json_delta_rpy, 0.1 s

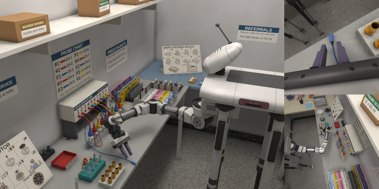R 605 271 898, -61 18 -78, 30 95 -1, 26. Base. Camera 18 1495 1934, 34 -84 -43, -93 -38 0

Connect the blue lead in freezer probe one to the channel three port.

{"arm": {"position": {"x": -8.2, "y": 2.5, "z": -5.9}, "rotation": {"roll": 0.5, "pitch": -0.5, "yaw": 0.0}}}
